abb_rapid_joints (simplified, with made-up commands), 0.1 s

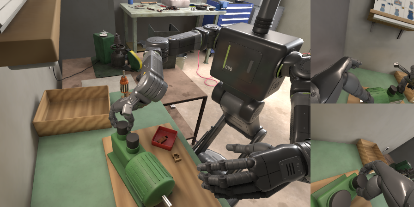R joints 89 5 -87 59 52 -107 113, 604 -87 179, 1 0 -100, 43 -90 0, 36, tips 12 21 124, 25 71 126, 7 73 125, -10 43 56, -22 42 51. L joints 47 29 8 96 65 -84 33, 565 266 350, 20 -79 -58, -97 -11 -20, 96, tips 15 12 123, 21 -106 124, 4 -106 125, -13 -107 122, -28 -104 102. Torso joints 319. Base. Camera 831 371 670, -51 -62 -60, -80 60 6
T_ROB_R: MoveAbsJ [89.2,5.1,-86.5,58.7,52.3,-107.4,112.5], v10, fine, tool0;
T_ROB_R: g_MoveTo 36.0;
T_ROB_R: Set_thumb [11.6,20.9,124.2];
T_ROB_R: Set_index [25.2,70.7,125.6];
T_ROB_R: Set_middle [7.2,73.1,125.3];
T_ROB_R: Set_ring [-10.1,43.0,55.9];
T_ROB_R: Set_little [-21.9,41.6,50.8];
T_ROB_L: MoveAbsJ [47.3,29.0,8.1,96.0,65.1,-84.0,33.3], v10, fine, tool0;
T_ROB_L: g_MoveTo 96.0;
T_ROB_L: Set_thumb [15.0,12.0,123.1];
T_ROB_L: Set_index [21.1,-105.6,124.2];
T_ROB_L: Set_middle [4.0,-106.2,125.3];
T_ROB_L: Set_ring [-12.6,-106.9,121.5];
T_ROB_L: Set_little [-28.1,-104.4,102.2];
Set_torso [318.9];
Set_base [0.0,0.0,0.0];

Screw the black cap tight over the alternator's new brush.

T_ROB_R: MoveAbsJ [89.2,4.6,-86.4,57.7,52.5,-107.7,112.6], v40, fine, tool0;
T_ROB_R: g_MoveTo 21.0;
T_ROB_R: Set_thumb [23.5,37.7,121.1];
T_ROB_R: Set_index [22.7,63.1,124.1];
T_ROB_R: Set_middle [6.1,63.9,122.6];
T_ROB_R: Set_ring [-10.1,42.8,55.5];
T_ROB_R: Set_little [-21.3,41.4,50.8];
T_ROB_L: MoveAbsJ [47.4,29.1,8.2,95.7,65.2,-83.9,33.1], v20, fine, tool0;
Set_base [-0.2,-0.1,0.0];
